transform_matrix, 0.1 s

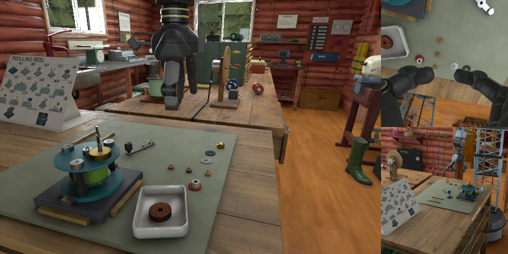R 704 -125 1079, 0 0 -100, 13 -99 0, 30, tips 0 -28 158, 30 123 159, 0 25 160, -30 125 157. Camera 551 377 1223, 21 -91 -35, -97 -23 1
matrix: 0.992 0.128 0.002 0.704 0.128 -0.992 -0.003 -0.125 0.002 0.003 -1.000 1.079; gripper: 0.030; thumb: 0.000 -0.028 0.158; index: 0.030 0.123 0.159; middle: 0.000 0.025 0.160; ring: -0.030 0.125 0.157

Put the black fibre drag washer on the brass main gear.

matrix: 0.987 -0.159 0.001 0.689 -0.159 -0.987 -0.003 -0.145 0.002 0.003 -1.000 1.077; index: 0.030 0.126 0.156
